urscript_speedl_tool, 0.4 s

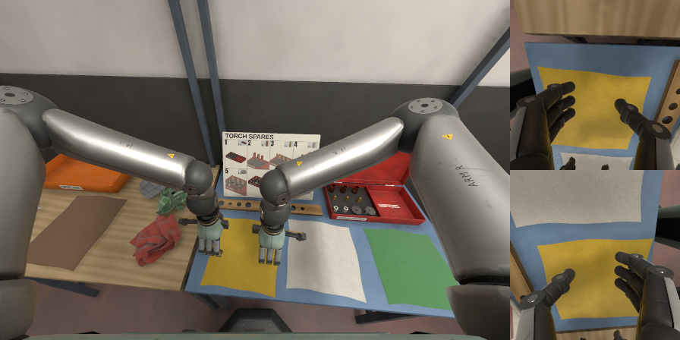R 50 592 222, 1 100 0, -13 0 -99, 60, tips 0 -40 145, 23 38 146, 0 37 147, -23 38 147. L -133 589 247, -1 100 0, 13 0 99, 60, tips 0 39 145, 23 -38 147, 0 -38 146, -23 -38 147. Base. Head 0 45. Camera 671, 0 71 70, 100 0 0

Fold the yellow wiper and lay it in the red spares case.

speedl(in_tool([-0.001, 0.000, 0.017, 0.00, 0.00, 0.00]), a=5) # right
rq_move(134) # right
set_thumb([0.000, 0.000, 0.000]) # right
set_index([0.000, 0.000, 0.000]) # right
set_middle([0.000, 0.000, 0.000]) # right
set_ring([0.000, 0.000, 0.000]) # right
speedl(in_tool([-0.002, 0.003, 0.019, 0.00, 0.00, 0.00]), a=5) # left
rq_move(133) # left
set_thumb([0.000, 0.000, 0.000]) # left
set_index([0.000, 0.000, 0.000]) # left
set_middle([0.000, 0.000, 0.000]) # left
set_ring([0.000, 0.000, 0.000]) # left
set_base([0.000, 0.000, 0.000])
set_head([0.00, 0.00])
